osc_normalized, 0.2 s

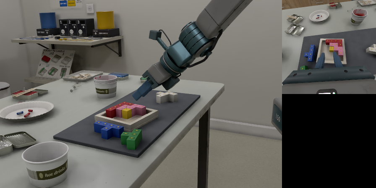R 567 -14 104, 66 -30 -69, -42 -91 0, 27. Camera 491 782 344, 9 -95 -29, -100 -8 -3

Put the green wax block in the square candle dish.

[-0.006, 0.308, 0.005, 0.016, 0.022, 0.183, -0.23]
